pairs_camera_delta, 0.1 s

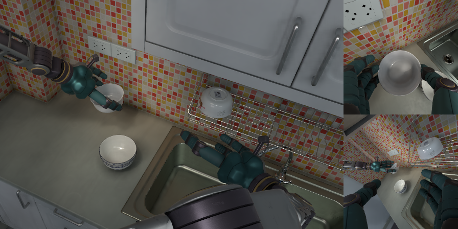R 108 92 1033, -52 -41 75, 71 28 65, 134, tips 0 -83 232, 37 80 235, 0 80 235, -37 80 235. L -271 -82 1370, 49 28 83, 56 63 -54, 131, tips 0 75 237, 37 -98 235, 0 -84 237, -37 -75 238. Camera 1156, 8 -70 -71

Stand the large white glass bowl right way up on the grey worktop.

R: position x=+26 y=-7 z=-4 rotation rx=+0.9 ry=+6.5 rz=-7.0 grip=+1 thumb thumb_x=+0 thumb_y=-1 thumb_z=+0 index index_x=+0 index_y=+1 index_z=+0 middle middle_x=+0 middle_y=+1 middle_z=+0 ring ring_x=+0 ring_y=+0 ring_z=-1 | L: position x=-9 y=+10 z=+52 rotation rx=-0.5 ry=-7.8 rz=-0.1 grip=-15 thumb thumb_x=+0 thumb_y=-16 thumb_z=+0 index index_x=+0 index_y=+0 index_z=+0 middle middle_x=+0 middle_y=+13 middle_z=+1 ring ring_x=+0 ring_y=+12 ring_z=+0
